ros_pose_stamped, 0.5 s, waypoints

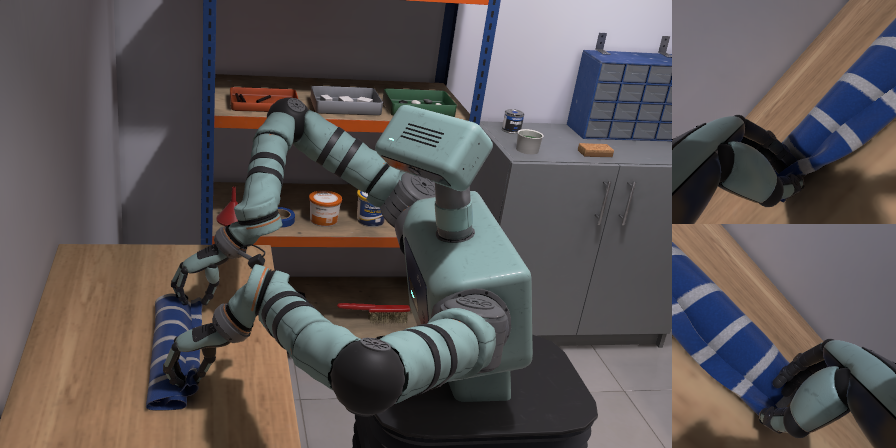R 527 -66 31, 9 0 -100, 100 2 9, 23, tips 13 22 104, 18 57 105, 3 57 105. L 527 171 31, 9 0 -100, -100 -3 -9, 10, tips 13 -31 104, 18 -53 105, 4 -54 105. Base. Camera 490 1237 850, -15 -88 -45, -99 12 8
right_pose: {position: {x: 0.5272, y: -0.0662, z: 0.0305}, orientation: {x: 0.698, y: 0.715, z: 0.032, w: 0.030}}
right_gripper: {position: 0.0229}
right_thumb: {thumb_x: 0.0125, thumb_y: 0.0217, thumb_z: 0.1045}
right_index: {index_x: 0.0175, index_y: 0.0572, index_z: 0.1053}
right_middle: {middle_x: 0.0034, middle_y: 0.0573, middle_z: 0.1050}
left_pose: {position: {x: 0.5275, y: 0.1712, z: 0.0312}, orientation: {x: -0.716, y: 0.697, z: -0.032, w: 0.030}}
left_gripper: {position: 0.0100}
left_thumb: {thumb_x: 0.0132, thumb_y: -0.0307, thumb_z: 0.1036}
left_index: {index_x: 0.0176, index_y: -0.0526, index_z: 0.1047}
left_middle: {middle_x: 0.0035, middle_y: -0.0539, middle_z: 0.1050}
base: {forward: 0.0000, left: 0.0000, turn_left: 0.000}

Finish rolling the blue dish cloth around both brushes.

right_pose: {position: {x: 0.5419, y: -0.0044, z: 0.0779}, orientation: {x: 0.699, y: 0.715, z: 0.015, w: 0.014}}
right_gripper: {position: 0.0629}
right_thumb: {thumb_x: 0.0125, thumb_y: 0.0014, thumb_z: 0.1045}
right_index: {index_x: 0.0175, index_y: 0.0772, index_z: 0.1053}
right_middle: {middle_x: 0.0033, middle_y: 0.0769, middle_z: 0.1051}
left_pose: {position: {x: 0.5003, y: 0.2251, z: 0.0949}, orientation: {x: -0.716, y: 0.698, z: -0.014, w: 0.014}}
left_gripper: {position: 0.0625}
left_thumb: {thumb_x: 0.0126, thumb_y: -0.0020, thumb_z: 0.1042}
left_index: {index_x: 0.0176, index_y: -0.0763, index_z: 0.1053}
left_middle: {middle_x: 0.0035, middle_y: -0.0768, middle_z: 0.1050}
base: {forward: -0.0001, left: 0.0001, turn_left: 0.000}
